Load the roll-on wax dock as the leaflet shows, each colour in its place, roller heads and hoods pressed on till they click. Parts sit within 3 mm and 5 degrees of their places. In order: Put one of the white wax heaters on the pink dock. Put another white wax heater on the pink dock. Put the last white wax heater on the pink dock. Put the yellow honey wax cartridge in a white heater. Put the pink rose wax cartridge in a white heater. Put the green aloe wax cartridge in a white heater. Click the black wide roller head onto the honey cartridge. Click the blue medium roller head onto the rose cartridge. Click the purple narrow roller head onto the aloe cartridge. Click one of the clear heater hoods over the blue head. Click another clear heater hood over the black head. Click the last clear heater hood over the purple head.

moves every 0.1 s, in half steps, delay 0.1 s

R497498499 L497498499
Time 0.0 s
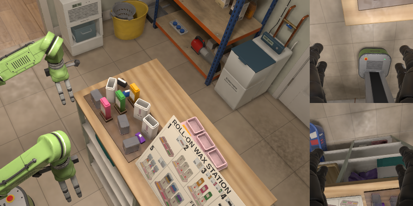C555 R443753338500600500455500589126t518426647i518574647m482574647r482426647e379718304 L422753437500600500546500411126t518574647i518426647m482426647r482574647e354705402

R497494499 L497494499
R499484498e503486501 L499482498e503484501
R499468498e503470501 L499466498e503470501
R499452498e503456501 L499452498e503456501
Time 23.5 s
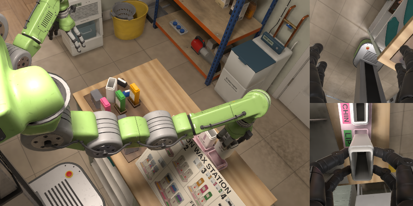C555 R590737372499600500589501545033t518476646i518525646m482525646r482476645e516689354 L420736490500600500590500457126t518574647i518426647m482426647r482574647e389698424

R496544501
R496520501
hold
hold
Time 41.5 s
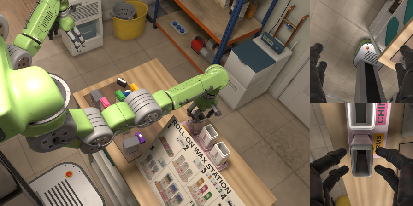C555 R570753412500600499412499453049t519468647i518532646m482533646r482468646e504687372 L420736490500600500590500457126t518574647i518426647m482426647r482574647e389699424

R467446512500498500500t500505500i500496500m500495500r500504500
R440454522500496500500t500505500
R416468536500494500500t500504500i500496500m500495500r500504500
R401480543t500503499i500496499m500496499r500504499
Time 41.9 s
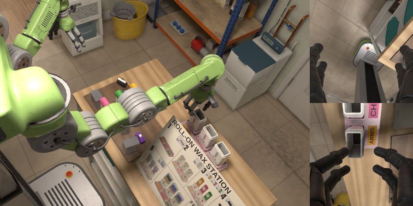C555 R562742415501600500412500452041t519472647i518529646m482529646r482471646e499685371 L420736490500600500590500457126t518574647i518426647m482426647r482574647e389699424

R395490547499494503500t500513496i500482495m500483495r500518495
R395494547499494503500t500501500i500499500m500499500r500501500
R396496546499494503500
R395496545501494502500r500493503e447506506
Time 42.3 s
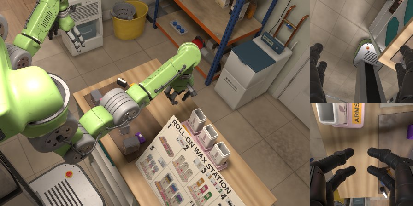C555 R541740425501600500414500448026t519479645i518520644m482520645r482479644e486689372 L420736491500600500590500457126t518574647i518426647m482426647r482574647e389699424

R395496545501494502500i500503501
R394496546501494502500i500501501
R394498546499494503500t500499500
R398500545498494501500
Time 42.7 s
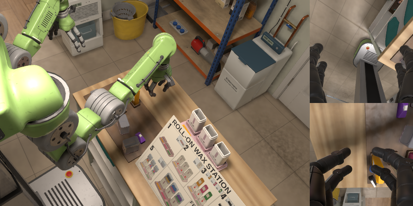C555 R520739434501600500417501445036t519475646i518526646m482525646r482474647e475691373 L420736490500600500590500457126t518574647i518426647m482426647r482574647e389699424

R406508543501496502500
R416518536501496502500
R443526523
R469528511
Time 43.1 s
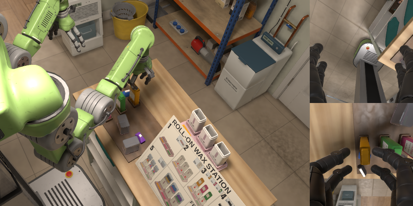C555 R501742443500600500418500442037t519474646i518526647m482525646r482474647e467693375 L420736491500600500590500457126t518574647i518426647m482426647r482574647e389699424

R489518502
hold
hold
hold
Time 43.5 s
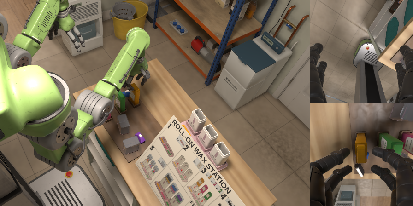C555 R499745444500600500418500442037t519474646i518526647m482525646r482474647e465695375 L420736491500600500590500457126t518574647i518426647m482426647r482574647e389699424

hold
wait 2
R502498496
hold
hold
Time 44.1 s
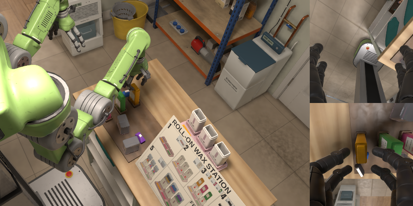C555 R499745444500600500418500442037t519474646i518526647m482525646r482474647e465695375 L420736491500600500590500457126t518574647i518426647m482426647r482574647e389699424

hold
R498518497
R498536497
R499544496500498500500
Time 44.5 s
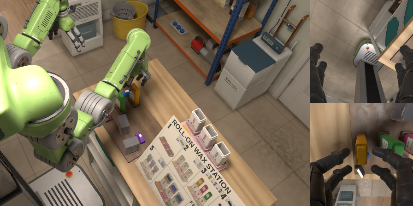C555 R499748444500600500418500442037t519474646i518526647m482525646r482474647e465696375 L420736491500600500590500457126t518574647i518426647m482426647r482574647e389699424

R501538497
R499524496
hold
hold
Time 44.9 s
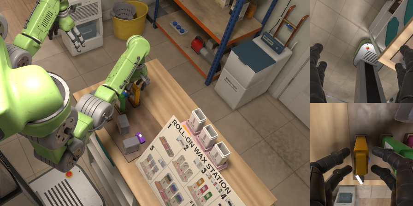C555 R499754443500600500419500441037t519474646i518526647m482525646r482474647e465700374 L420736491500600500590500457126t518574647i518426647m482426647r482574647e389699424

R499498498
Rt500502500i500497500m500498500r500503500
Rt500508500i500491500m500493500r500509500
Rt500512500i500488500m500489500r500512500
Rt500508500i500492500m500492500r500507500
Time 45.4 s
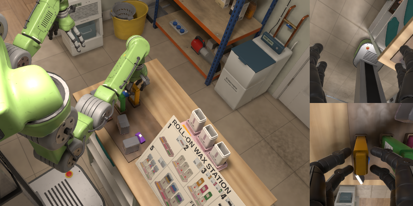C555 R499754443500600500419500441027t519478647i518522647m482522646r482479647e465700374 L420736491500600500590500457126t518574647i518426647m482426647r482574647e389699424

Rt500507497i500488495m500489496r500512495
Rt500519491i500470485m500472486r500529485
Rt500530482i500457471m500458473r500543472
Rt500531482i500456471m500457472r500544471
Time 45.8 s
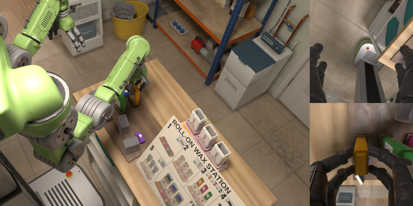C555 R499754443500600500419500441019t519482646i518517646m482518646r482483646e465700374 L420736491500600500590500457126t518574647i518426647m482426647r482574647e389699424

R499494498i500457471
R499480498m500458473
R502464496
R513448491500502500500
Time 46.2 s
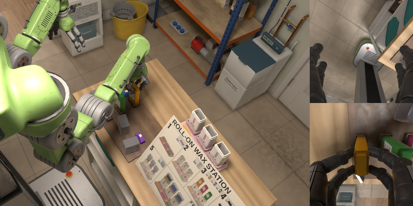C555 R499752443500600500419500441018t519483645i518517646m482518645r482483646e465700374 L420736491500600500590500457126t518574647i518426647m482426647r482574647e389699424

R528440484
R552438473500504500500
R571444463500504500500
R587450457500504500500
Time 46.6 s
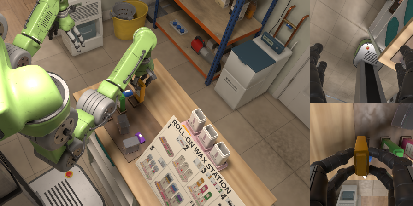C555 R507741440500600500418500443018t519483645i518517646m482518645r482483646e468694374 L420736491500600500590500457126t518574647i518426647m482426647r482574647e389699424

R593456456500506500500
R595460455500506500500
R594462453499506498500
R592460454499506498500e548458497 Le501502502
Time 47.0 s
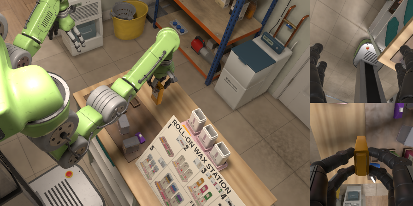C555 R526732431499600500416500446018t519483645i518517646m482518645r482484646e476687373 L420736491500600500590500457126t518574647i518426647m482426647r482574647e389699424

R592460454499506498500
R594460453499506498500
R594462453
R595462455502506499500
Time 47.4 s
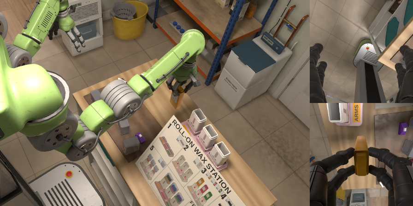C555 R545724422499600500413499450018t519483645i518517646m482518645r482484646e487679373 L420736491500600500590500457126t518574647i518426647m482426647r482574647e389699424

R593466456502506499500e563474497
R585476458501506497500
R571488463501504497500
R547504474
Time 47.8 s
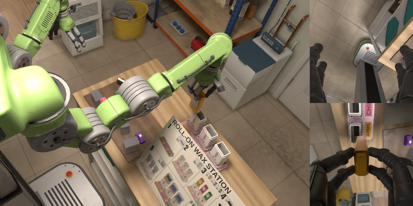C555 R564719414500600500412500453018t519483645i518517646m482518645r482484646e500672372 L420736491500600500590500457126t518574647i518426647m482426647r482574647e389699424

R525516486
R507514496
hold
R494500499500502500500
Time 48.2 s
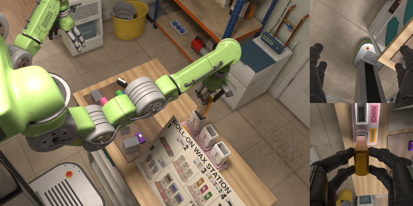C555 R570721412500600500411500454018t519483645i518517646m482518645r482484646e505672372 L420736490500600500590500457126t518574647i518426647m482426647r482574647e389699424

hold
hold
R499508498
R498518497500502500500
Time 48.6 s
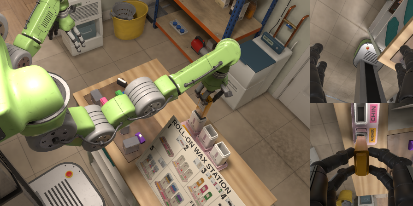C555 R570722412500600500411500454018t519483645i518517646m482518645r482484646e505672372 L420736490500600500590500457126t518574647i518426647m482426647r482574647e389699424

R496526498
R496528498
R496540498
R496550498
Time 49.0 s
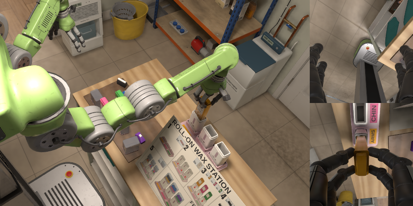C555 R569728412499600500411499455018t519483645i518517646m482518645r482484646e504676371 L420736490500600500590500457126t518574647i518426647m482426647r482574647e389699424

R499558498
R499560498
R499558498
R496556498
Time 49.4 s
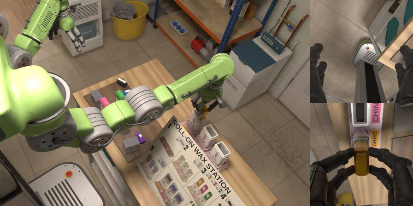C555 R570740412499600500411499455018t519483645i518517646m482518645r482484646e504682371 L420736490500600500590500457126t518574647i518426647m482426647r482574647e389699424

R496546498
R497534499
R499516498
hold
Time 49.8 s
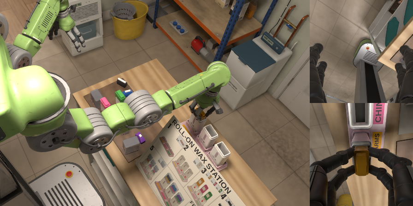C555 R570749412499600500411499455018t519483645i518517646m482518645r482484646e504687371 L420736490500600500590500457126t518574647i518426647m482426647r482574647e389699424

hold
Rt500516493i500475489m500476489r500524489
Rt500501500i500499500m500499500r500501500
Rt500499500i500501500m500501500r500499500
R496502498t500499500i500501500m500501500r500499500
Rt500499500i500501500m500501500r500499500
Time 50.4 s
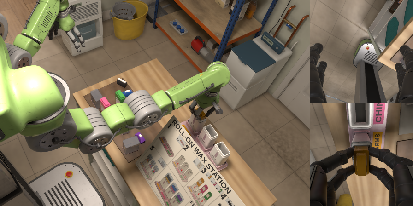C555 R570749412500600500411500455022t519482646i518519646m482519646r482482646e504688371 L420736490500600500590500457126t518574647i518426647m482426647r482574647e389699424

Rt500498500i500502500m500502500r500498500
R499500498t500496500i500503500m500503500r500497500
hold
Rt500499500m500501500
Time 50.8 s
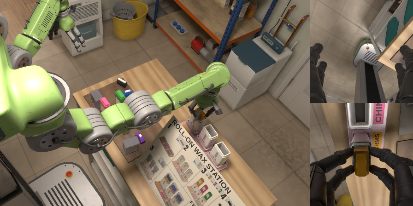C555 R569750412500600500411500455027t519479646i518521646m482521646r482480646e504688371 L420736490500600500590500457126t518574647i518426647m482426647r482574647e389699424

Rt500499500i500502500m500501500r500497500
R497488499t500499500i500502500m500502500
R497472499
R494458499t500498500
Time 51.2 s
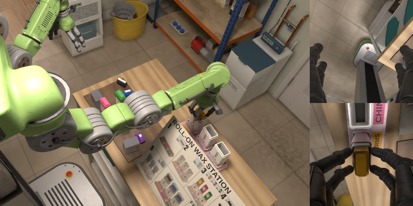C555 R570749412500600500411500455031t519477646i518524646m482523646r482477646e504688371 L420736490500600500590500457126t518574647i518426647m482426647r482574647e389699424

R487448499r500499500
R465450501t500498501i500502500m500502501r500498500
R437458506500498500500
R410474509500496500500i500501500
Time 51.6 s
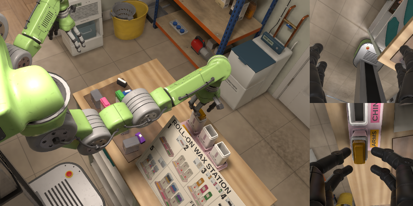C555 R567740412500600500411500455034t519475646i518525647m482525646r482475646e501685370 L420736490500600500590500457126t518574647i518426647m482426647r482574647e389699424

R395488511498494501500
R386498512
R386502512499496503500
R386504512499496503500
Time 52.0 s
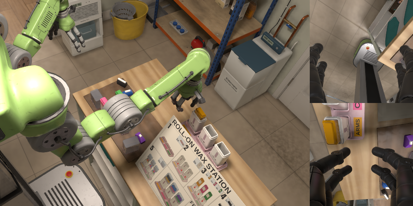C555 R547736414501600500412501452036t519474647i518526647m482526647r482474646e487691367 L420736490500600500590500457126t518574647i518426647m482426647r482574647e389699424

R386504512499494503500
R385504511
R385504511499496503500
R386506512498496501500e441506476
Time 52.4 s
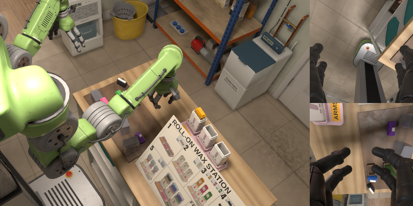C555 R524737416501600501414501450036t519474647i518526647m482526647r482474646e472695362 L420736491500600500590500457126t518574647i518426647m482426647r482574647e389699425

R386506512498494501500e447510477
R388504511499494503500e452514479
R388504511499496503500e458516480
R388504511499496503500e461512480
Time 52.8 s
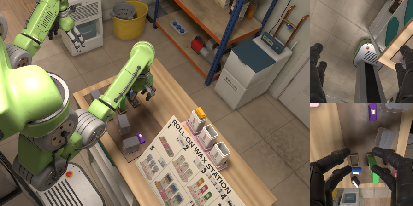C555 R501738419501600501415501447036t519474647i518526647m482526647r482474646e460698357 L420736491500600500590500457126t518574647i518426647m482426647r482574647e389699425

R385508511499496503500
R391514509499496503500
R403522509498496501500
R428530507
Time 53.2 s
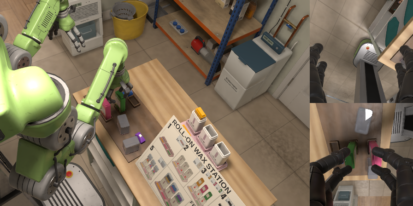C555 R479739421501600500417501445036t519474647i518526647m482526647r482474646e452701353 L420736491500600500590500457126t518574647i518426647m482426647r482574647e389699425

R456532502499498503500
R481524500
hold
hold
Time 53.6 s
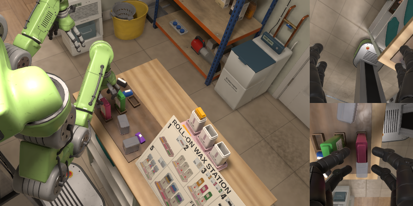C555 R468745423500600499418500443036t519474647i518526647m482526647r482474646e450705351 L420736491500600500590500457126t518574647i518426647m482426647r482574647e389699425

hold
R498500497
R499510496
R501526494502498499500
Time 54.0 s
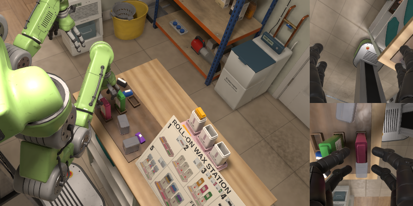C555 R468745422500600500418500443036t519474647i518526647m482526647r482474646e450706351 L420736491500600500590500457126t518574647i518426647m482426647r482574647e389699425

R501538494
R499540496
R499530498
R499514498
